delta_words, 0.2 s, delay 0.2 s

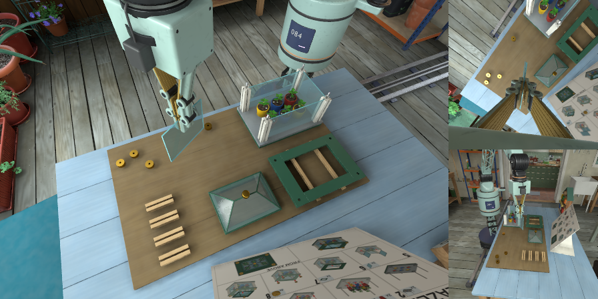R -89 390 302, -2 100 -3, 82 0 -58, 1. Base. Camera 680, -1 86 50, 100 1 0

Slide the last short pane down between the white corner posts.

R right 91 up 9 away 88 tipaway 1 ccw 28 close 1 B500500500
